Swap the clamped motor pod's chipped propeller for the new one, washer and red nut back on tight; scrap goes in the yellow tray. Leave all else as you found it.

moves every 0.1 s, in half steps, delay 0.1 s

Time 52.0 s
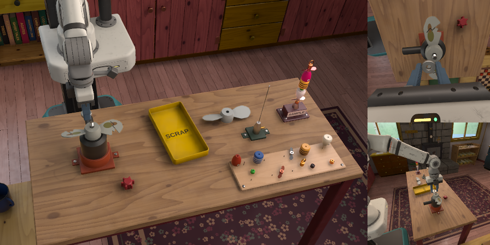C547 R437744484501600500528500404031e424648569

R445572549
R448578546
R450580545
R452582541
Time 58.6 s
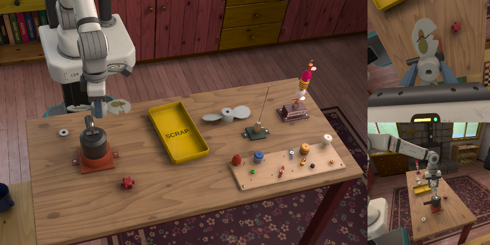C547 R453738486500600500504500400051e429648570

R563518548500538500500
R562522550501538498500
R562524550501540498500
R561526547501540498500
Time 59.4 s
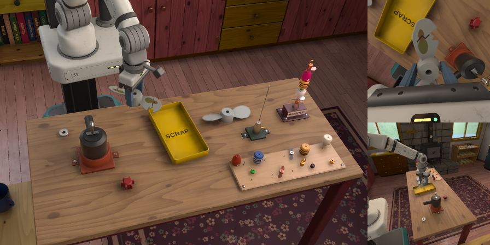C547 R478748507500600500449499414051e437647578

R559532546501538498500
R560534545503538499500
R557536546502540501500
R557538546500540500500
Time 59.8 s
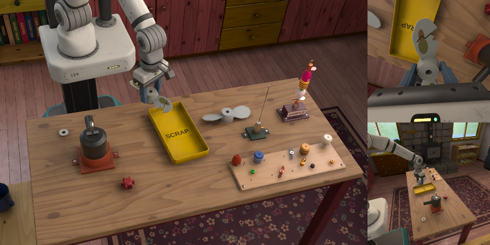C547 R490755517500600500426500433051e442648579

R556540543500538500500
R554542542501538498500
R548542536501536498500
R538538530500530500500
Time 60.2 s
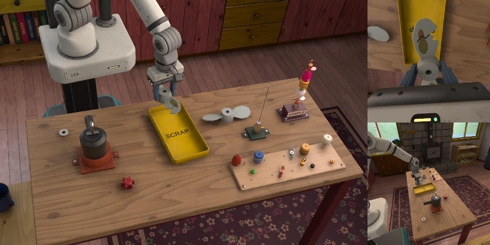C547 R501763526500600500410500455051e449651579

R521526517502518501500
hold
hold
hold
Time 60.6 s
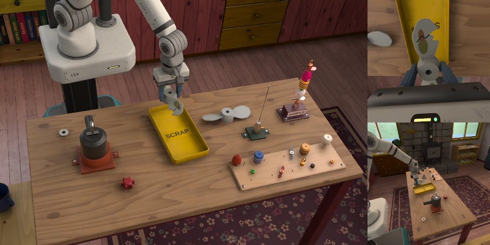C547 R503766528500600500407500463051e452652578

R511508478
R520516459500498500500
R526526444
R529532436
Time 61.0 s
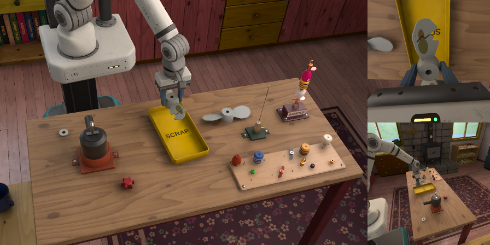C547 R506769521500600500407500462051e455656573

R529538436500498500500
R527546442
R518554460
R511560478
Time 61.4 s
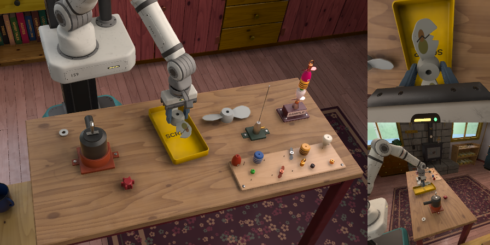C547 R511778510500600501408500461051e462665563

R507556494
R503550497
R503538499
R503526499
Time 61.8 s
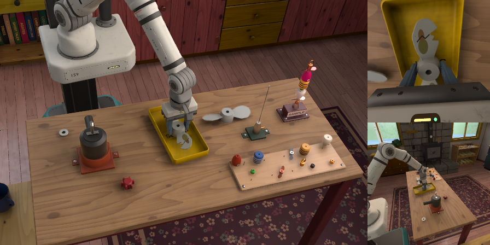C547 R511788509500600500408500461051e465669560

R503514499
hold
hold
R502510501500500500517
hold
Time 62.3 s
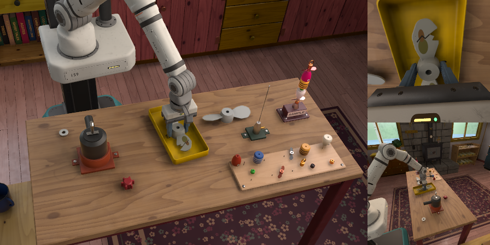C547 R511789509500600500408500461051e466670559

hold
hold
hold
hold
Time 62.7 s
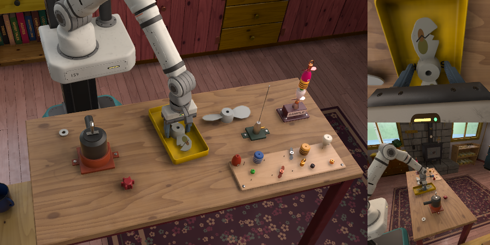C547 R511789509500600500408500461068e466670559

R503490497
R503464499
R504446500500494500500
R507444503500486500500
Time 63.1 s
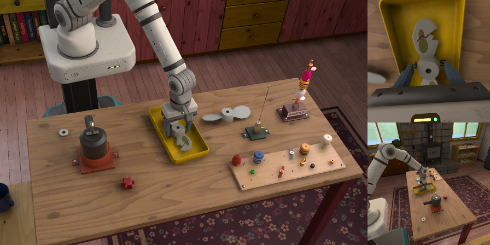C547 R511784509500600500408500461068e464667562

R515456506500476500500
R527466513500468500500
R538478517500464500500
R544486519499462502500
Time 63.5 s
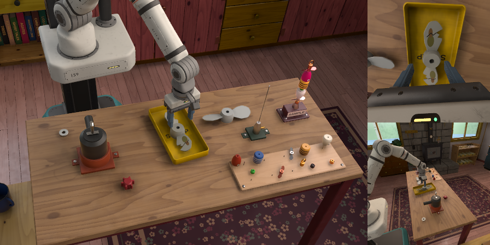C547 R515774511501600500417500444068e463664565

R543492521499462502500
R545494522500462500500
R545498522502462501500
R546500520502462501500
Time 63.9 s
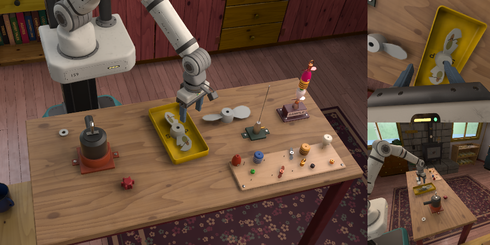C547 R524772516500600500436500423068e468666568

R546502520500462500500
R545502522500462500500
R547504522500462500500
R548506521500464500500
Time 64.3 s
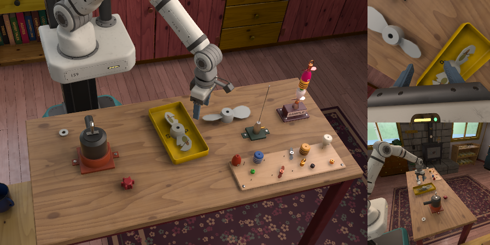C547 R533771521500600500460500408068e473668570

R546506520500464500500
R545508522500462500500
R547508522500462500500
R547508522500462500500
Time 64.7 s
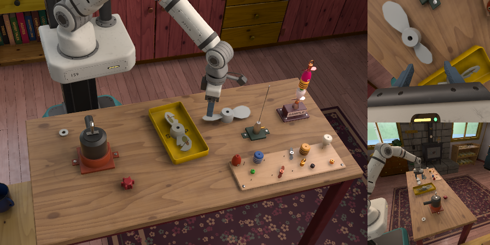C547 R542772525500600500487500401068e478672571

R545512522500462500500
R546514520500462500500
R544516519500464500500
R540520518500466500500
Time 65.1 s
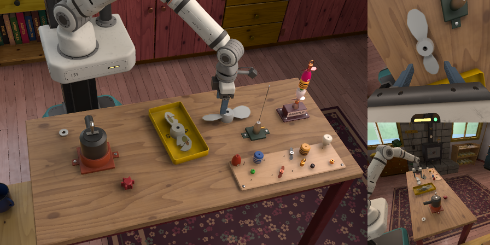C547 R551774530500600500515500401068e483677573

R529518513500474500500
hold
R504506500500496500500
hold
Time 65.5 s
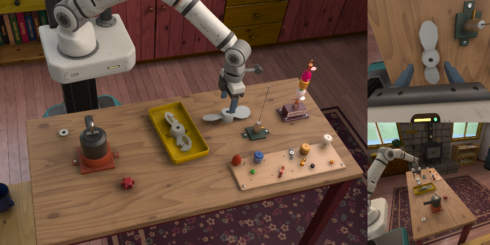C547 R556776533500600500530500405068e486679573

hold
R507526494
R510546491
R509560493
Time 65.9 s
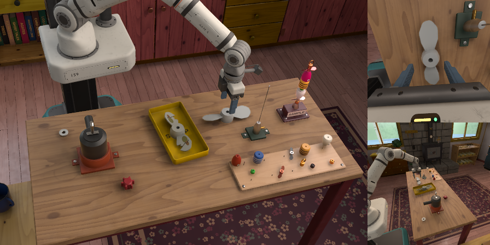C547 R556779532500600500530500405068e487682572

R506556496
R503544497
R503532497
R503518499
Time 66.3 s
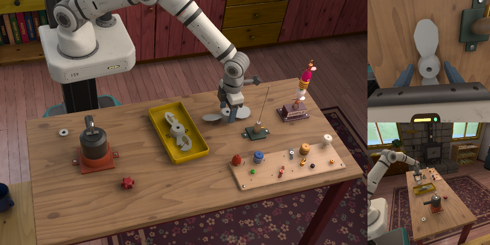C547 R557789532500600500530500405068e490686571

hold
hold
R505504498500500500460
R505504498500500500460
R503504499502500501460
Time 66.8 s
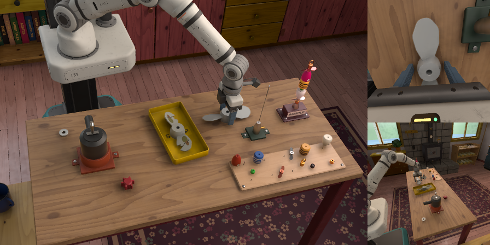C547 R557790532500600500530500405068e490686571

hold
R503504497500500500460
R505504498500500500460
R504504500500500500490
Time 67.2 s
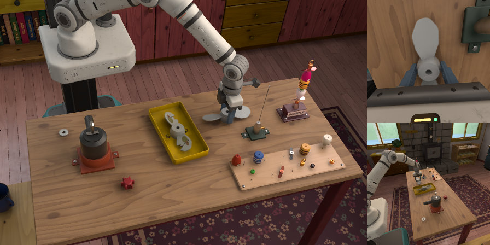C547 R557790532500600500530500405051e490686571

R503504499500500500490
R503504499500500500490
hold
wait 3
R501478496
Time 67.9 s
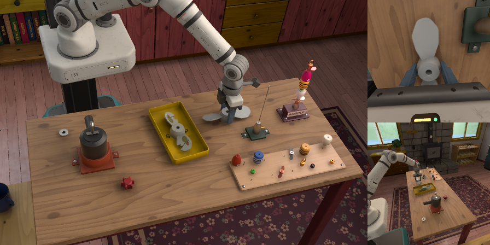C547 R557790532500600500530500405051e490686571

R494452493
R472430483
R446428473
R429432462
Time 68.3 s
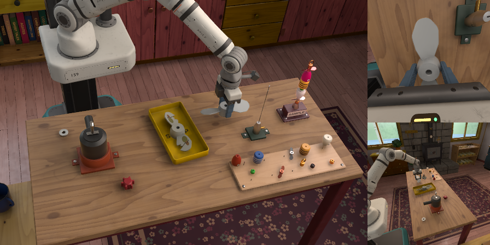C547 R550777529501600500530500405051e483677571

R421440459
R418448458499502502500
R414454456
R410458455
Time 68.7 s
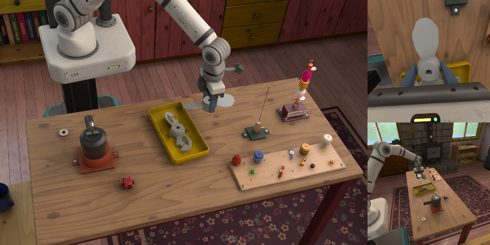C547 R532765520501600500530500404051e469665571

R410460455
R410464455
R410466455
R408468454
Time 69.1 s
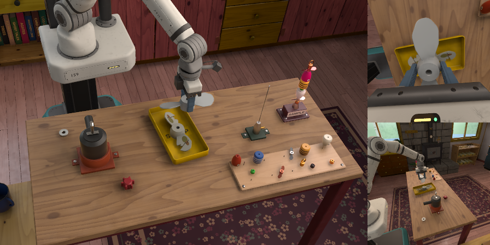C547 R512756511501600500530500404051e456658570

R408468454
R408470454499502502500
R407472453
R407474453
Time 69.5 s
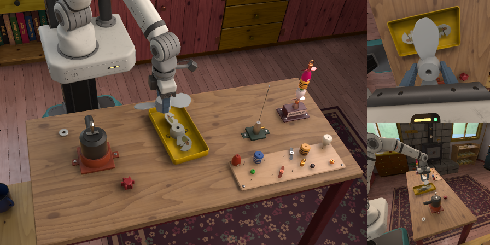C547 R492749501500600500529500404051e445653570

R407474451
R407478451
R405480453
R405482453
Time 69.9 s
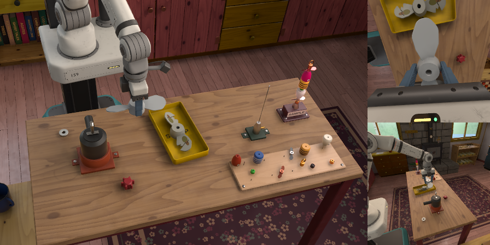C547 R471744491500600500529500404051e436650569

R405484453
R407488451499502502500
R410494455
R430506464
